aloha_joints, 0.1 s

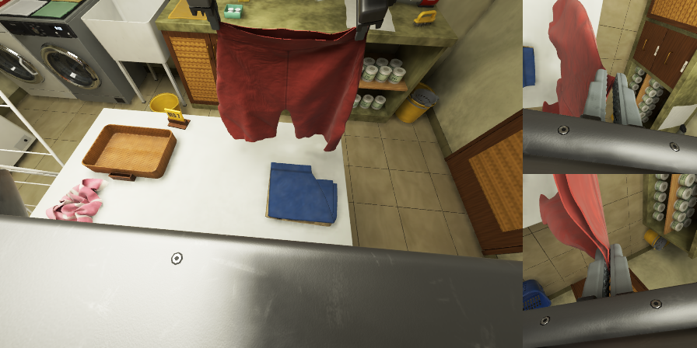R joints 130 7 -130 80 -68 16 -113, 672 -195 560, 41 -23 -88, 91 5 42, 4. L joints 130 14 -126 82 -60 18 68, 675 171 569, 42 0 -91, 91 -1 42, 9. Torso joints 940. Base. Head 5 62. Camera 115 5 816, 47 4 -88, 9 -100 0
[2.261, 0.241, -2.192, 1.427, -1.044, 0.320, 1.187, 0.08, 2.262, 0.123, -2.270, 1.395, -1.181, 0.282, -1.965, 0.04, 0.940, 0.000, 0.000, 0.000, 0.086, 1.083]

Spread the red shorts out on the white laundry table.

[2.263, 0.241, -2.192, 1.429, -1.045, 0.320, 1.188, 0.05, 2.263, 0.123, -2.270, 1.398, -1.183, 0.281, -1.964, 0.05, 0.940, 0.000, 0.000, 0.000, 0.084, 1.083]
